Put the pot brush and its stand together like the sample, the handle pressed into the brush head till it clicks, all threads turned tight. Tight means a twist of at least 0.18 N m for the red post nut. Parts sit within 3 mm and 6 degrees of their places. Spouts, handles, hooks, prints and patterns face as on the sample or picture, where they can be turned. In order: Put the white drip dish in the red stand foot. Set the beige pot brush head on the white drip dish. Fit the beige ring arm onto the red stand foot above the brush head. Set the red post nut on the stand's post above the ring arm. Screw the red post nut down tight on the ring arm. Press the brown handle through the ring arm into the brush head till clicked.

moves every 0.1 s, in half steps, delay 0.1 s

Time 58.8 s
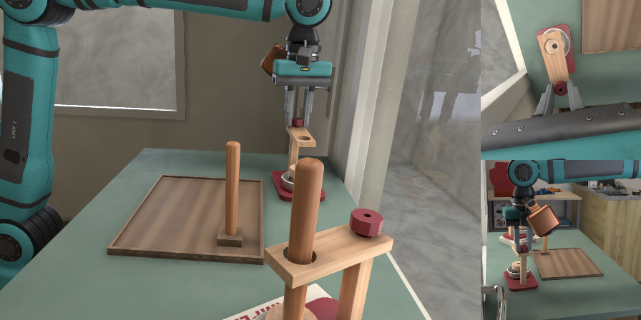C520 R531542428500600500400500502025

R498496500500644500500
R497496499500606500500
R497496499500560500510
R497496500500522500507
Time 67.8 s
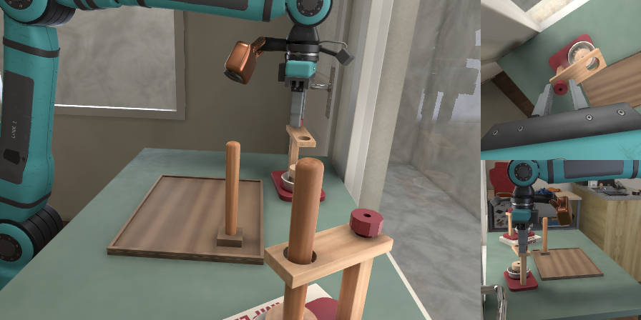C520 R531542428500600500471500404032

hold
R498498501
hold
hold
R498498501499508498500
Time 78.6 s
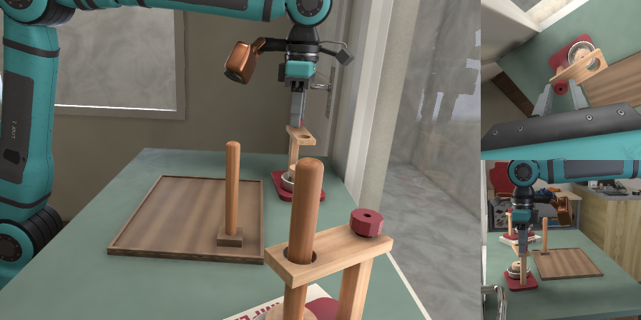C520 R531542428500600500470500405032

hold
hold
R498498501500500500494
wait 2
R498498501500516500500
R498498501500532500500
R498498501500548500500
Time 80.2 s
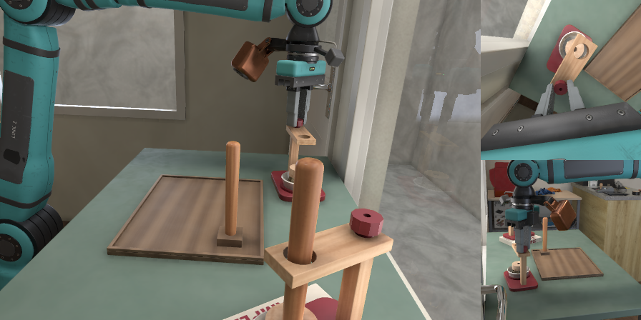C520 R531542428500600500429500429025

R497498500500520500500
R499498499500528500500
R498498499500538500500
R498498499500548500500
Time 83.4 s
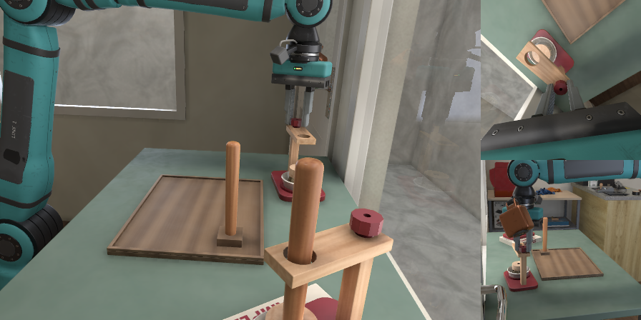C520 R531542428500600500413500548025

R497496499500548500500
R497496500500536500500
hold
R497496500500508500500
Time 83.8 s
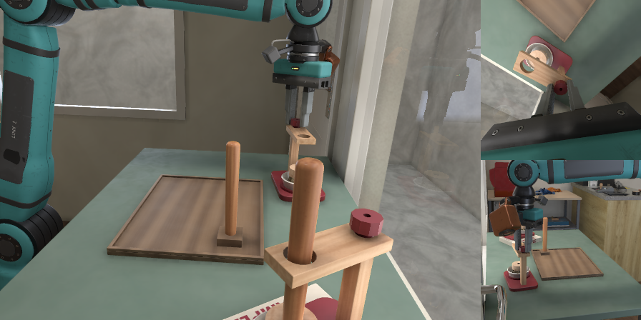C520 R531542428500600500427500569025

hold
hold
hold
R497496500500500500510
R497496500500500500507
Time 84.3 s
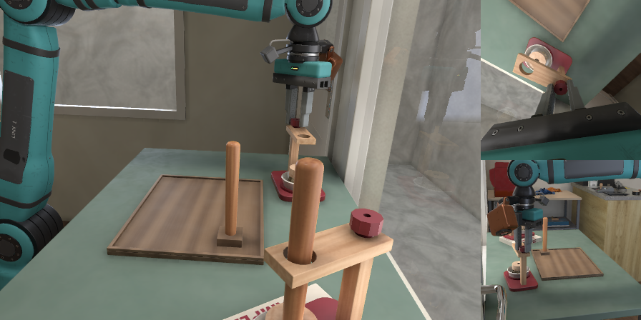C520 R531542428500600500430500571025

hold
hold
R497500500500476500500
R497498500500434500500
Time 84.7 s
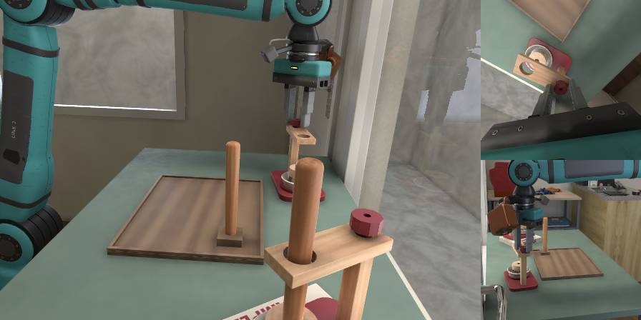C520 R531542428500600500430500571032

R497498500500390500500
R497498500500364500500
R500498500500354500500
R498498501500352500500
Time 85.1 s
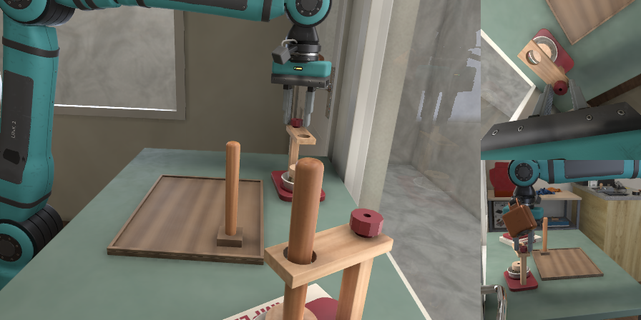C520 R531542428500600500405500533032

R500498500500376500500
R498498500500418500500
hold
hold
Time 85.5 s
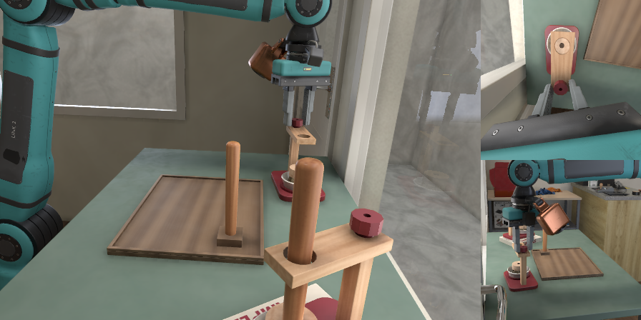C520 R531542428500600500407500463032

R497498501500498500489
hold
hold
hold
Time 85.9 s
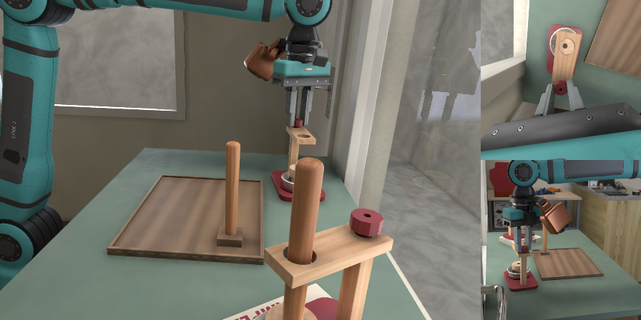C520 R531542428500600500409500458024

hold
R497496501500500500495
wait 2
R498496499500516500500
R498496499500530500500
R498496499500544500500
R497498501500546500500
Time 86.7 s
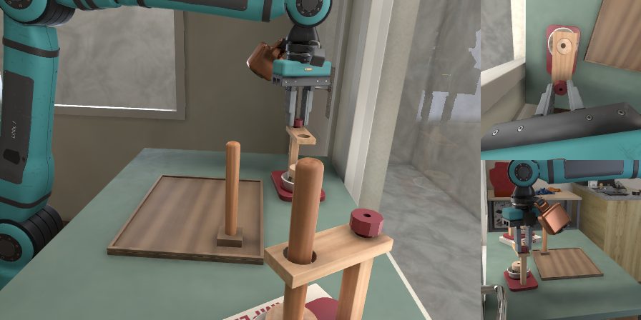C520 R531542428500600500406500467024

R497498501500540500500
R498498501500530500500
R498498500500492500500
hold
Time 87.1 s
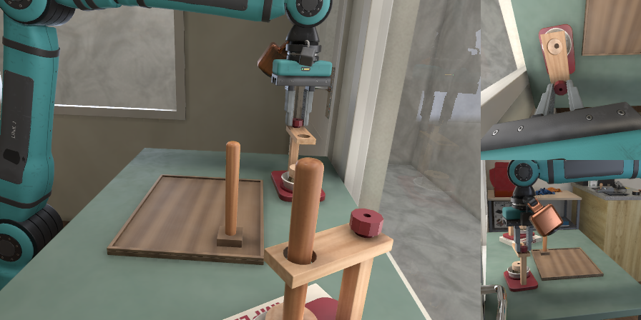C520 R531542428500600500401500487023

hold
hold
hold
R498506500500508500490
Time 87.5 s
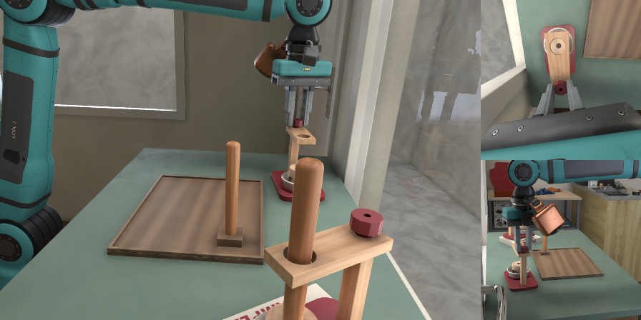C520 R531542428500600500402500478023

R498512500500518500500
R498514500500526500500
R498514500500530500500
R498514500500530500500
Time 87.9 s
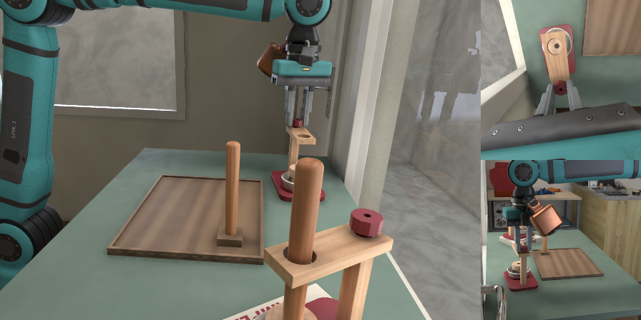C520 R531542428500600500401500487023

R498514500500530500500
R498514500500522500500
hold
hold
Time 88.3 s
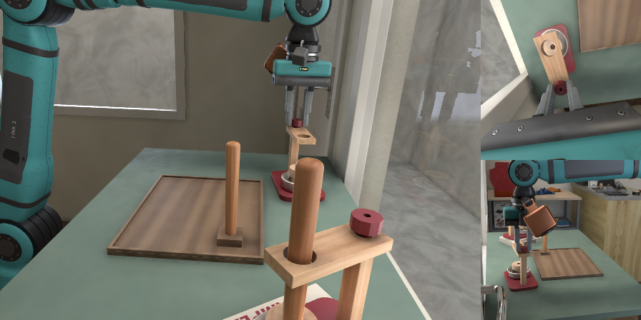C520 R531542428501600500400501500023

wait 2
R498506500
R498500500500502500514
R498498500
hold
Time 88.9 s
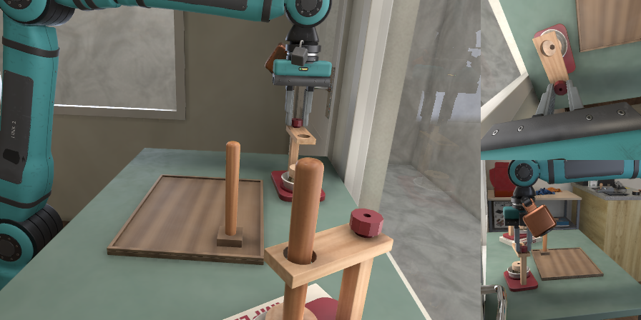C520 R531543428500600500400500501031

hold
R496492500
R498484500
R498472498
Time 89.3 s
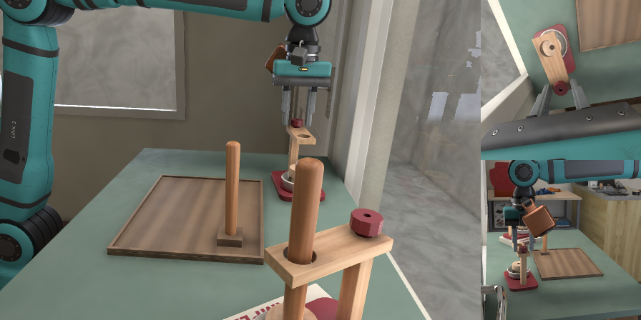C520 R531543428500600500400500502037

R492452488
R483438470
R467432437
R450434403
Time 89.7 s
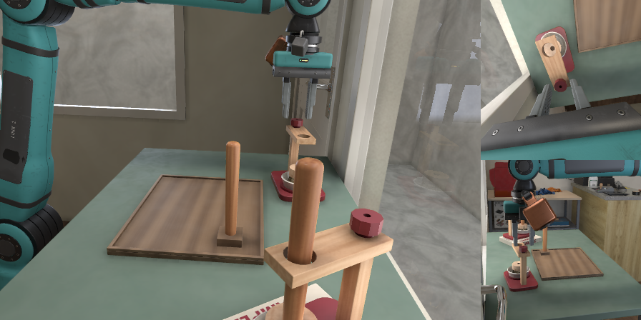C520 R530537427500600500400500502037

R438444373
R430450357
R424460351
R422468349498502502500
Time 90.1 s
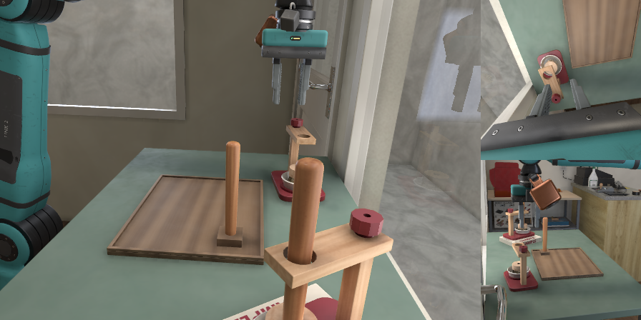C520 R522528410501600501400501502037

R422474347
R422478347
R423484349
R427490360
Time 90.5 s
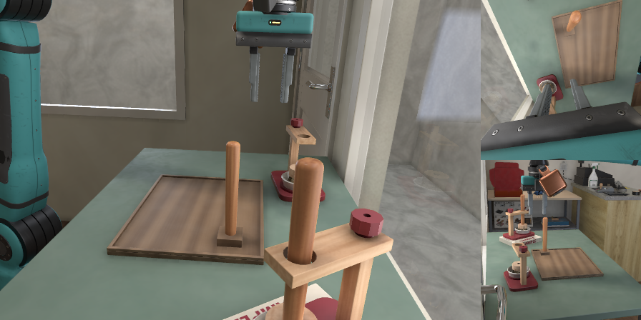C520 R511523386500600501400500502037

R437502381498502500500
R452514409
R469524445
R483528474
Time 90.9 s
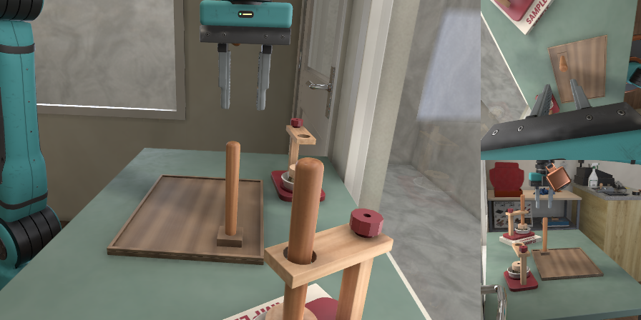C520 R500523366501600501400501503037

R494522492
hold
hold
hold
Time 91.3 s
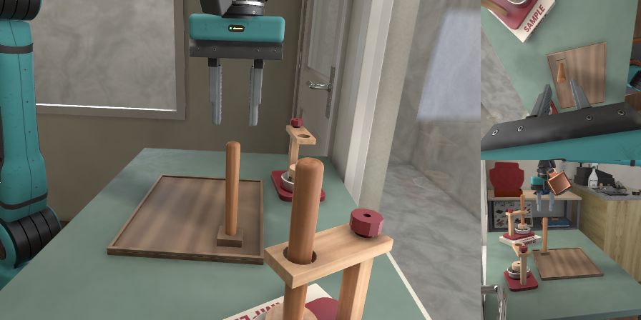C520 R499527362500600500400500503037

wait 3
R498498504
hold
hold
R498506506
R496520506
R496544506
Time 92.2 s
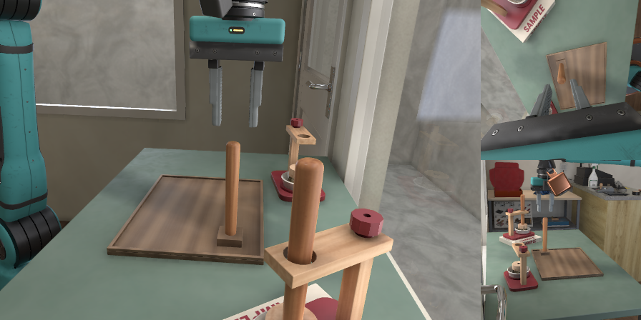C520 R499527362500600500400500503037

R496566506
R498582504
R498588504
R498574502
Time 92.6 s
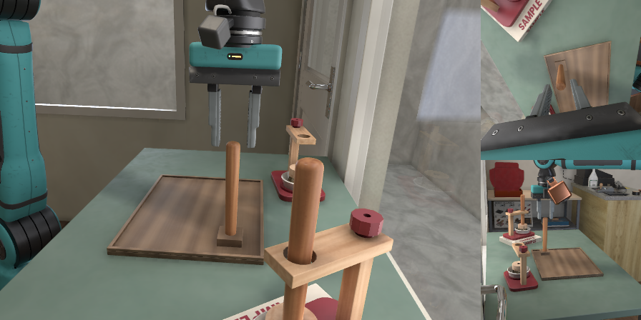C520 R498536363500600500400500503037

R496552502
R498528502
hold
hold
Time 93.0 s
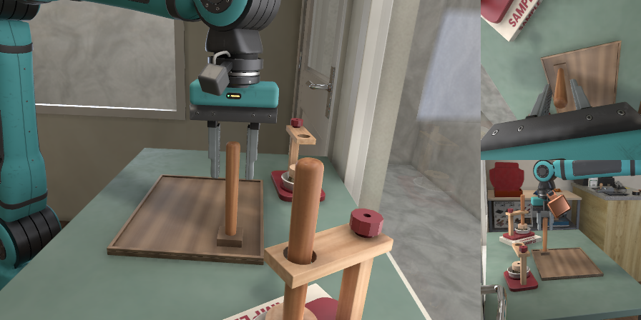C520 R498547363500600500400500503037

hold
hold
R498498502500500500472
hold
hold
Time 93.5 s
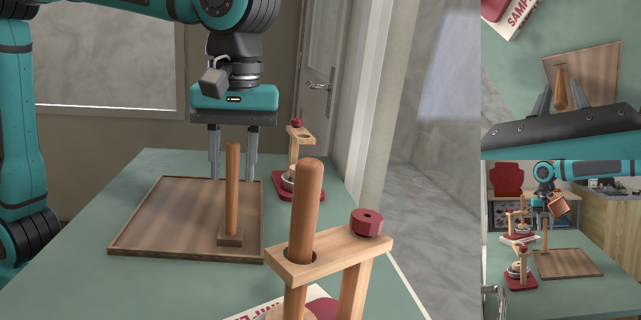C520 R498547363500600500400500503035

hold
R498494502
R498484502
R500468504
R507442516
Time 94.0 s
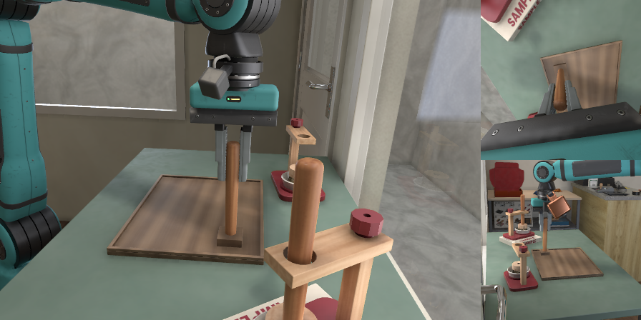C520 R498547363500600500400500503018

R519420531
R540406563
R563404592
R578406615
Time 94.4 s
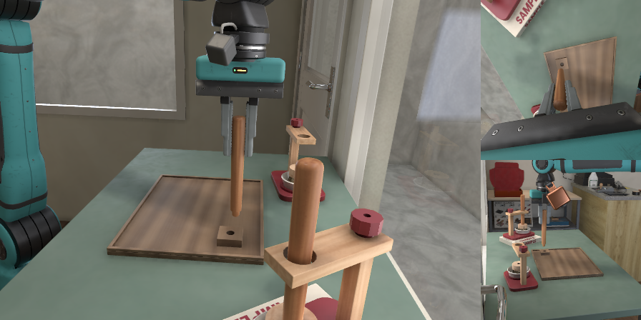C520 R501537367500600500400500504018

R587412627
R591418633
R591424634
R591436634
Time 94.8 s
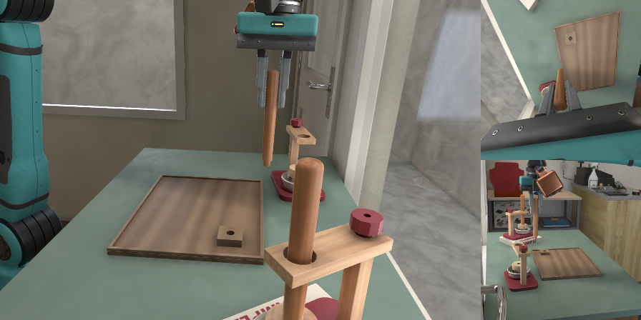C520 R514523385500600499400500504018

R585448629
R572466609
R555486584
R534506553
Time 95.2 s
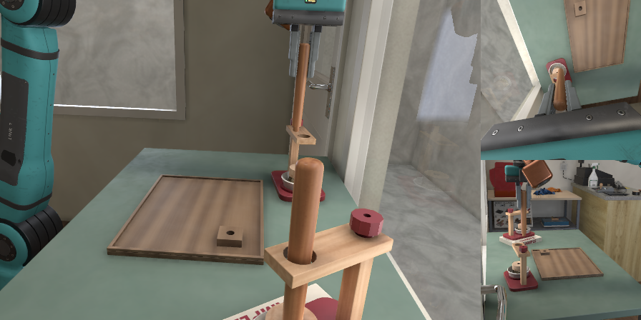C520 R528514405500600499400500504018

R515518527
R504518510
hold
hold
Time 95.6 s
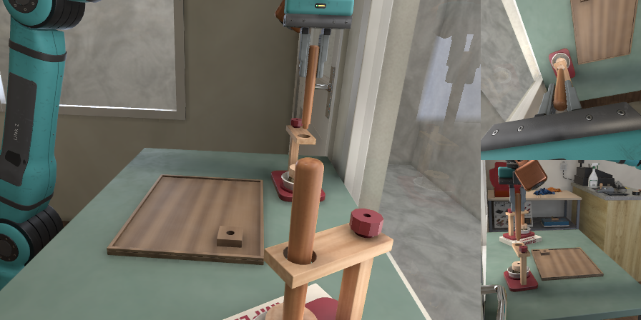C520 R533516411500600500400500504018

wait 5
R498496500
hold
hold
R496506500
R494516500
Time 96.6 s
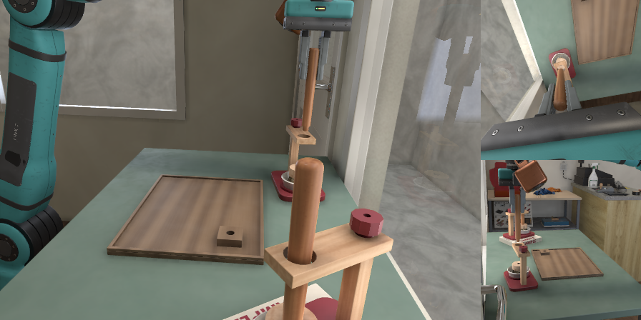C520 R533517411500600500400500503018

R494536500
R496554500
R496572500
R498580500
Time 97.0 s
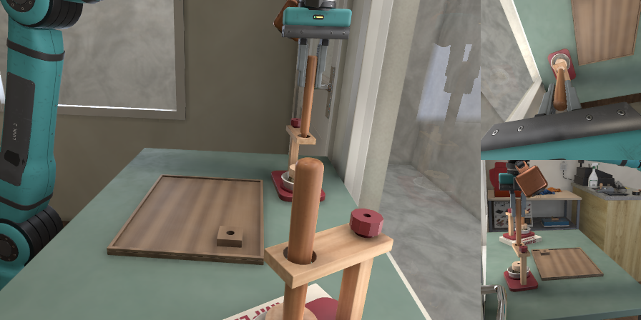C520 R532521411500600500400500503018

R498572500
R498558500
R498540500
R498530502
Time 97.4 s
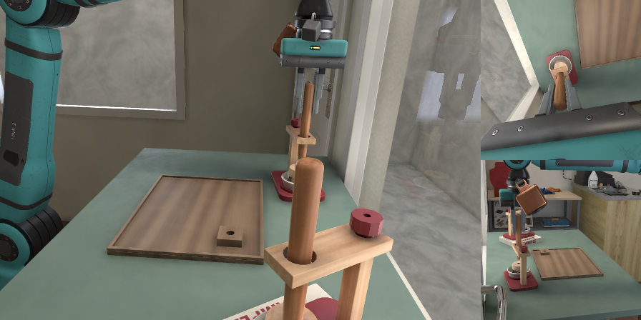C520 R532533411500600500400500504018

R498522502
R498520502
R498520500
R498520500
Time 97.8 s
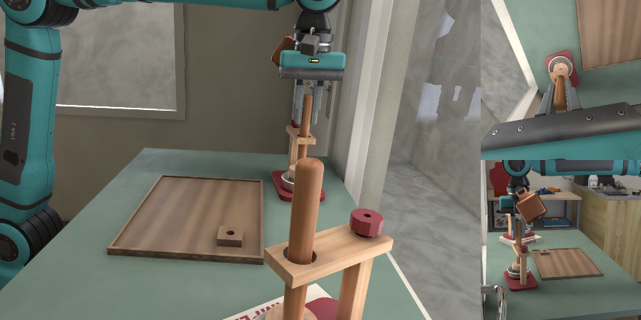C520 R532538411500600500400500503018

R498524500
R498528500
R500528500
hold
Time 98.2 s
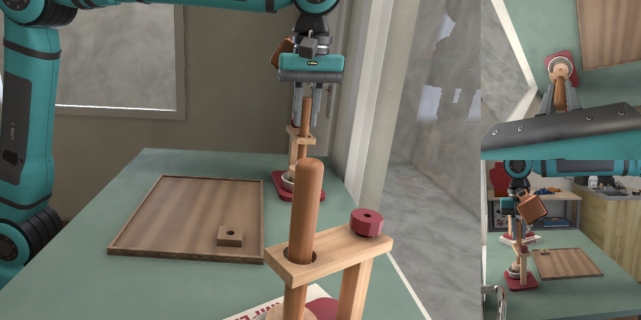C520 R532539411501600500400501503018

hold
R500516500
R500504500
R500494500
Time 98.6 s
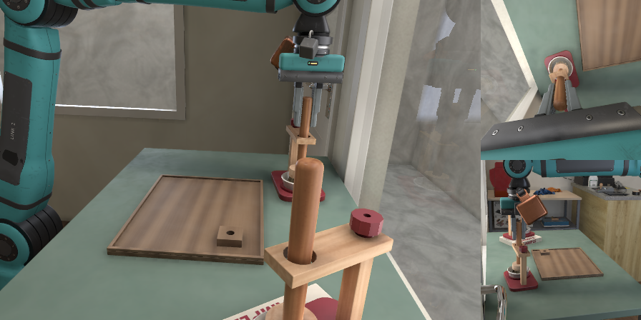C520 R532539411500600500400500503018

R498484500
R496482500
hold
R496490502
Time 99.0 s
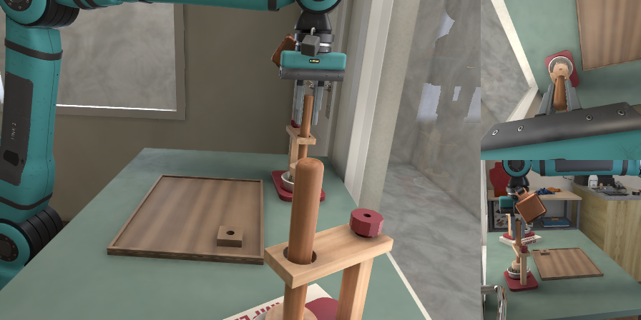C520 R532537411500600500400500503018

hold
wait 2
R500500500
R500504500
R500508500
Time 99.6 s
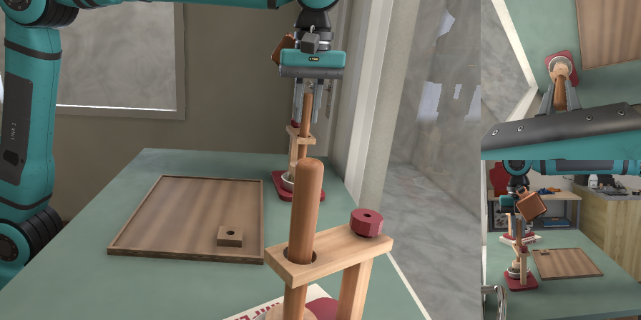C520 R532537411500600500400500503018

R500508502
hold
R498502502500500500512
hold
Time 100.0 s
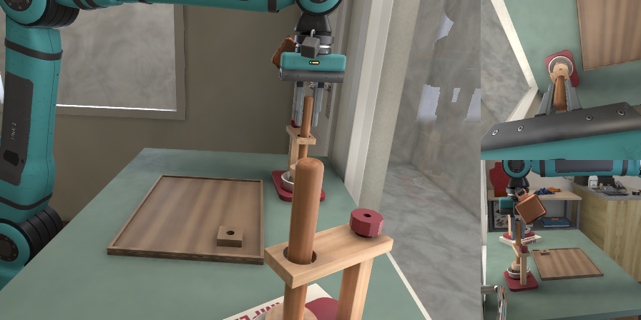C520 R533538411500600500400500503018

R498498500
hold
R498496500500500500540
R498486500500500500540
